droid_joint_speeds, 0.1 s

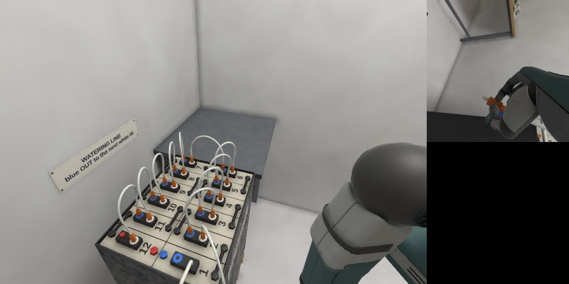R joints -84 71 113 -63 -48, 126 521 795, 49 43 -76, -51 85 14, 2, tips 20 33 108, 18 56 109, 6 44 63. Torso joints 744. Base. Camera -50 584 1479, 83 -13 -54, -16 -99 -1

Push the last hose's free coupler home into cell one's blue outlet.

[0.03, -0.58, 0.39, 0.08, -0.28, 1.00, 0.000, 0.000, 0.000, 0.000, 0.000, 0.000, 0.000, 0.000, 0.000, 0.000, 0.000, 0.000, 0.00]
